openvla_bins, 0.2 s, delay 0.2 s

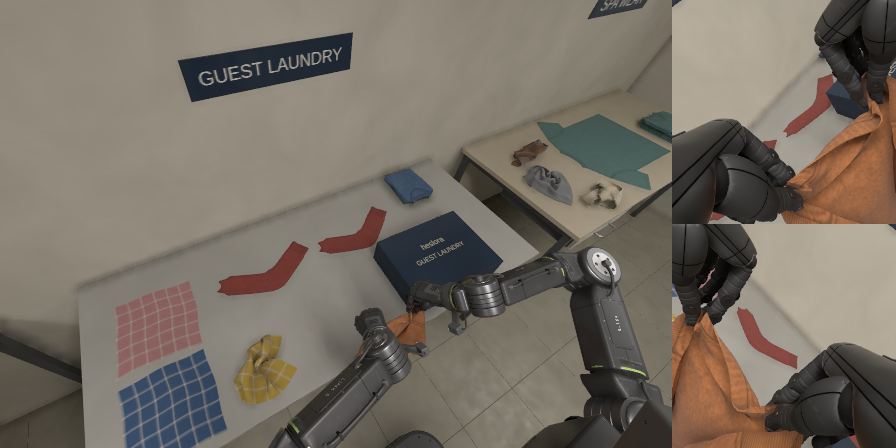R 198 221 788, -17 67 72, -74 -57 35, 0, tips 13 37 105, 19 45 106, 3 43 107, -11 38 103, -23 40 92. L 97 260 749, 6 57 82, 19 80 -57, 0, tips 12 -35 105, 18 -45 106, 4 -43 106, -10 -38 103, -23 -40 91. Base. Camera 1116, 5 -64 -77

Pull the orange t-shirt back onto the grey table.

128 133 134 127 128 126 0 128 128 128 128 128 128 128 128 128 128 128 128 128 128 128 128 133 134 127 128 128 0 128 128 128 128 128 128 128 128 128 128 128 128 128 128 128 128 128 128
